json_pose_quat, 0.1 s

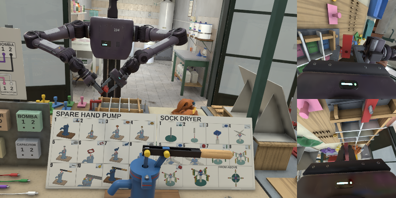R 384 -42 185, 0 70 -71, -100 0 0, 11. L 403 -9 210, -1 -71 -70, 0 -70 71, 41. Base. Camera 1819 78 664, -93 12 -34, 9 99 8
{"right": {"position": [0.384, -0.042, 0.185], "rotation": [0.268, -0.652, 0.656, 0.270], "gripper": 0.011}, "left": {"position": [0.403, -0.009, 0.210], "rotation": [0.386, 0.922, -0.003, -0.006], "gripper": 0.041}, "base": [0.000, 0.000, 0.000]}

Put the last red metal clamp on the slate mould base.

{"right": {"position": [0.385, -0.042, 0.185], "gripper": 0.000}, "left": {"position": [0.403, -0.008, 0.210], "gripper": 0.001}}
